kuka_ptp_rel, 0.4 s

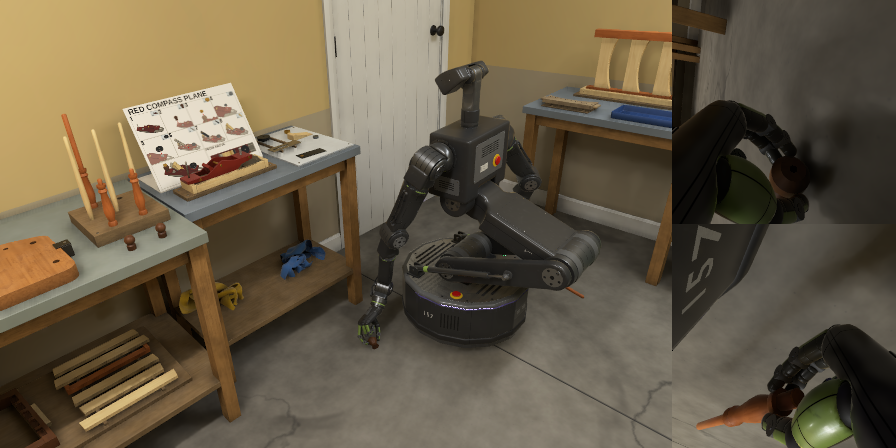R joints -24 34 -27 63 47 -75 9, -104 -342 133, -99 13 -10, 10 -3 -99, 16, tips 15 26 124, 23 57 125, 5 57 125, -10 43 56, -22 41 51. L joints 22 14 -114 23 43 -57 122, 178 395 23, -48 21 -85, -40 -92 0, 34, tips 15 -21 124, 24 -70 126, 6 -70 125, -10 -40 66, -22 -39 60. Torso joints 16. Base. Camera -910 1576 1443, 64 -60 -48, -71 -70 -7

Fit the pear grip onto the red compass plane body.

R: GRIP(1.3)
L: GRIP(16.5)
L: SET_thumb({thumb_x 1.9, thumb_y -17.4, thumb_z -3.8})
L: SET_index({index_x -1.2, index_y 10.0, index_z -2.1})
L: SET_middle({middle_x 0.2, middle_y 6.8, middle_z -2.0})
L: SET_ring({ring_x 0.1, ring_y 0.1, ring_z -4.1})
L: SET_little({little_x 0.4, little_y 0.0, little_z -2.6})
